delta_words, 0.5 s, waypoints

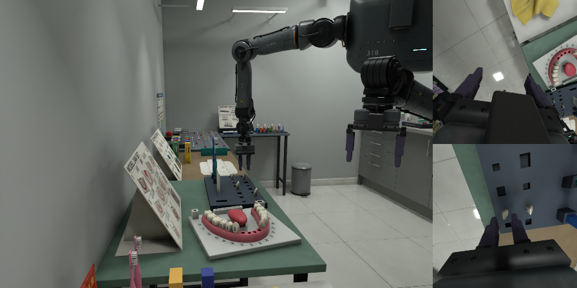R 139 385 1418, 0 100 0, -99 0 -10, 29. L 386 168 695, 0 100 0, -86 0 51, 94. Base. Camera 467, 0 18 98, 100 1 0

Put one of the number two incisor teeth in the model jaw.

R left 2 down 32 away 1 tipaway 0 L right 0
